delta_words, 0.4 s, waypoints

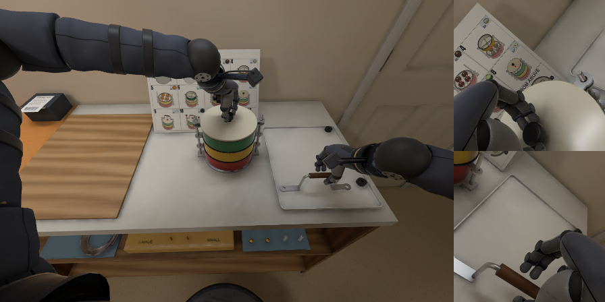R 279 442 309, 0 100 0, -4 0 100, 29, tips 15 25 125, 24 69 125, 6 69 125, -10 40 66, -21 39 59. L 5 343 457, 2 100 0, -34 0 -94, 22, tips 15 -28 124, 24 -65 125, 6 -65 125, -11 -43 56, -22 -42 51. Base. Head 12 48. Camera 1382, 0 74 67, 100 0 0

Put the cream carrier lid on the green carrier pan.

R right 0 close 14t500507500i500492500m500492500r500500500l500500500 L right 0 open 8t500505500i500495500m500495500r500500500l500500500 B500500500
